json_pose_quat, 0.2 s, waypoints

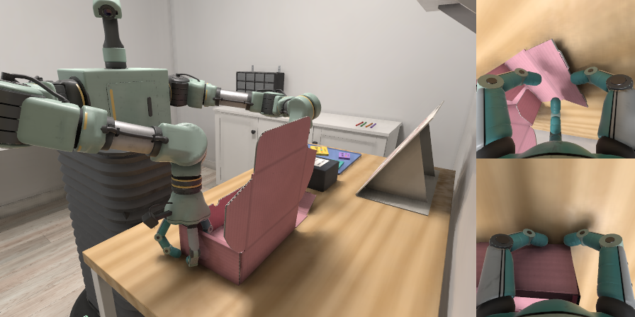R 496 -158 1, 7 -11 -99, -87 48 -12, 27, tips 0 -22 133, 20 11 133, -17 10 129. L 532 198 42, 1 -32 -95, -3 95 -32, 49, tips 0 34 134, 28 -16 133, -27 -16 132. Base. Camera 879 -479 396, -58 74 -33, 79 62 1
{"right": {"position": [0.496, -0.158, 0.001], "rotation": [0.003, -0.505, 0.860, -0.068], "gripper": 0.027, "thumb": [0.000, -0.022, 0.133], "index": [0.020, 0.011, 0.133], "middle": [-0.017, 0.010, 0.129]}, "left": {"position": [0.532, 0.198, 0.042], "rotation": [0.003, -0.016, 0.987, -0.162], "gripper": 0.049, "thumb": [0.000, 0.034, 0.134], "index": [0.028, -0.016, 0.133], "middle": [-0.027, -0.016, 0.132]}, "base": [0.000, 0.000, 0.000]}

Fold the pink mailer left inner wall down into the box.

{"right": {"position": [0.495, -0.160, -0.013], "rotation": [-0.006, -0.506, 0.859, -0.076], "gripper": 0.046, "thumb": [0.000, -0.022, 0.132], "middle": [-0.045, 0.023, 0.142]}, "left": {"position": [0.532, 0.175, 0.063], "rotation": [0.000, -0.014, 0.986, -0.166], "gripper": 0.043, "thumb": [0.000, 0.025, 0.131], "index": [0.027, -0.016, 0.133]}}
